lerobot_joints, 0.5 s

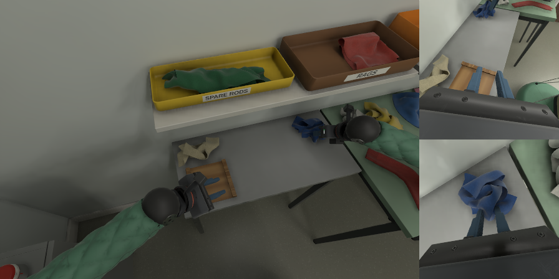R joints 60 61 -61 119 54 -80 66, 768 -321 45, 50 0 -86, -18 -98 -10, 25. L joints 90 71 -92 134 96 -37 -23, 607 159 147, 28 -74 -62, -96 -22 -17, 31. Torso joints 504. Base. Camera 417 211 748, 52 -9 -85, -21 -98 -3
{"right_j1.pos": 59.8, "right_j2.pos": 60.7, "right_j3.pos": -61.1, "right_j4.pos": 118.9, "right_j5.pos": 53.8, "right_j6.pos": -80.0, "right_j7.pos": 65.7, "right_grip.pos": 23, "left_j1.pos": 89.7, "left_j2.pos": 70.7, "left_j3.pos": -91.7, "left_j4.pos": 133.9, "left_j5.pos": 96.3, "left_j6.pos": -36.9, "left_j7.pos": -22.9, "left_grip.pos": 28, "t1.pos": 504.5, "forward.pos": 0.0, "left.pos": 0.0, "turn_left.pos": 0.0}

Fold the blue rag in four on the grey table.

{"right_j1.pos": 59.8, "right_j2.pos": 60.7, "right_j3.pos": -61.1, "right_j4.pos": 118.9, "right_j5.pos": 53.8, "right_j6.pos": -80.0, "right_j7.pos": 65.8, "right_grip.pos": 10, "left_j1.pos": 89.7, "left_j2.pos": 70.7, "left_j3.pos": -91.7, "left_j4.pos": 133.9, "left_j5.pos": 96.3, "left_j6.pos": -36.9, "left_j7.pos": -22.9, "left_grip.pos": 28, "t1.pos": 504.5, "forward.pos": -0.1, "left.pos": 0.0, "turn_left.pos": 0.0}
